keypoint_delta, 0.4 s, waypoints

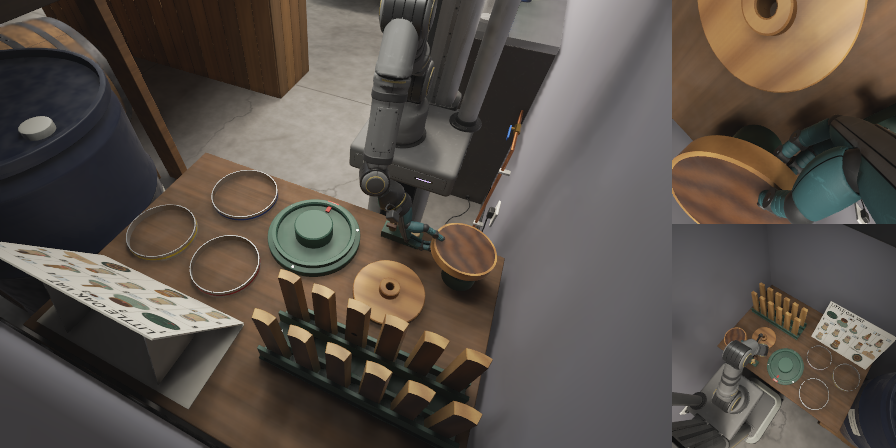R 246 675 493, 93 15 -33, -15 99 5, 14, tips 13 26 104, 22 52 105, 5 53 103. Base. Camera 1557, 1 78 63, 100 -2 0

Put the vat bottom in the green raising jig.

R363484589466486440474459437t504530486i497485494m500488495
